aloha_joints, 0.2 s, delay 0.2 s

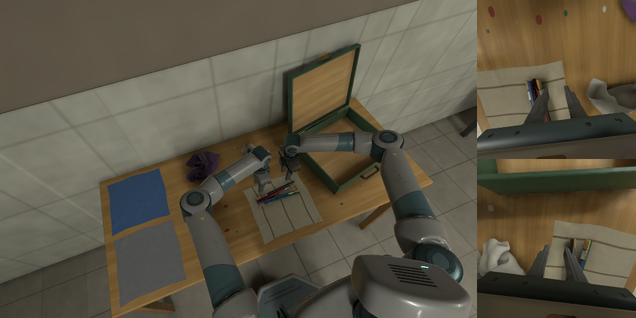R joints 83 32 -100 90 83 -76 -31, 647 -174 52, 0 0 -100, -100 0 0, 38. L joints 81 9 -97 78 83 -80 -20, 639 -23 51, -1 0 -100, 100 0 -1, 40. Torso joints 737. Base. Camera 139 231 1168, 52 -16 -84, -36 -93 -4
[1.407, 0.162, -1.699, 1.361, 1.445, -1.390, -0.350, 0.31, 1.441, 0.552, -1.742, 1.566, 1.454, -1.333, -0.533, 0.29, 0.737, 0.000, 0.000, 0.000]

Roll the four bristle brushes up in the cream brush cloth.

[1.403, 0.161, -1.701, 1.358, 1.441, -1.386, -0.351, 0.31, 1.434, 0.551, -1.743, 1.564, 1.446, -1.325, -0.531, 0.29, 0.737, 0.000, 0.000, 0.000]
